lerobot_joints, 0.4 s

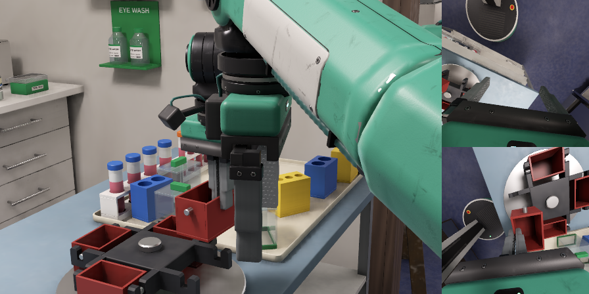R joints 86 17 -81 108 -91 99 23, 477 19 1027, -1 -1 -100, 92 -38 0, 4. L joints 106 75 -80 133 -69 105 -118, 379 329 1133, 0 0 -100, 0 100 0, 110. Torso joints 643. Base. Camera 306 843 1354, 20 -94 -28, -98 -20 -2
{"right_j1.pos": 86.4, "right_j2.pos": 16.8, "right_j3.pos": -81.0, "right_j4.pos": 107.7, "right_j5.pos": -90.7, "right_j6.pos": 99.2, "right_j7.pos": 23.1, "right_grip.pos": 3, "left_j1.pos": 106.0, "left_j2.pos": 74.7, "left_j3.pos": -80.5, "left_j4.pos": 133.2, "left_j5.pos": -69.4, "left_j6.pos": 105.0, "left_j7.pos": -118.4, "left_grip.pos": 100, "t1.pos": 643.1, "forward.pos": 0.0, "left.pos": 0.0, "turn_left.pos": 0.0}

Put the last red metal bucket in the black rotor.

{"right_j1.pos": 84.4, "right_j2.pos": 13.3, "right_j3.pos": -83.4, "right_j4.pos": 105.0, "right_j5.pos": -94.2, "right_j6.pos": 96.8, "right_j7.pos": 18.6, "right_grip.pos": 0, "left_j1.pos": 106.0, "left_j2.pos": 74.6, "left_j3.pos": -80.5, "left_j4.pos": 133.2, "left_j5.pos": -69.4, "left_j6.pos": 104.9, "left_j7.pos": -118.3, "left_grip.pos": 100, "t1.pos": 643.3, "forward.pos": 0.0, "left.pos": 0.0, "turn_left.pos": 0.0}
